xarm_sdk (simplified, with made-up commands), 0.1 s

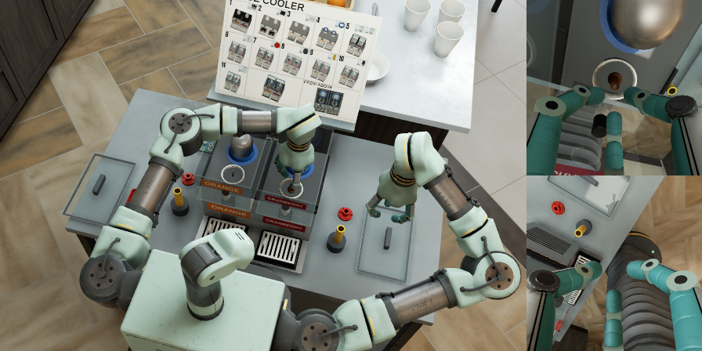R 393 -328 406, 0 0 -100, -100 0 0, 31, tips 0 -23 147, 20 12 147, -21 12 147. L 508 -84 282, 0 0 -100, 75 -66 0, 24, tips 0 20 147, 17 -10 147, -17 -10 147. Base. Camera -300 -156 1512, 54 10 -84, 25 -97 4
right.set_servo_cartesian([392.7, -327.6, 405.7, 180.0, -0.3, -90.0])
right.set_gripper_position(186)
right.move_thumb(0.0, -23.2, 146.9)
right.move_index(20.4, 11.9, 146.8)
right.move_middle(-20.8, 11.7, 147.0)
left.set_servo_cartesian([507.6, -83.7, 282.4, -180.0, 0.0, 48.7])
left.set_gripper_position(146)
left.move_thumb(0.0, 20.3, 147.0)
left.move_index(17.4, -10.3, 146.9)
left.move_middle(-17.3, -10.0, 146.9)
base.move(0.0, 0.0, 0.0)

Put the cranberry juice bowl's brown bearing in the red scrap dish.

right.set_gripper_position(185)
right.move_index(20.1, 11.3, 146.8)
right.move_middle(-20.1, 11.5, 147.0)
left.set_servo_cartesian([508.2, -84.6, 251.0, -180.0, 0.0, 48.7])
left.set_gripper_position(150)
left.move_thumb(0.0, 20.6, 147.0)
left.move_index(17.8, -10.4, 146.9)
left.move_middle(-17.8, -10.1, 146.9)
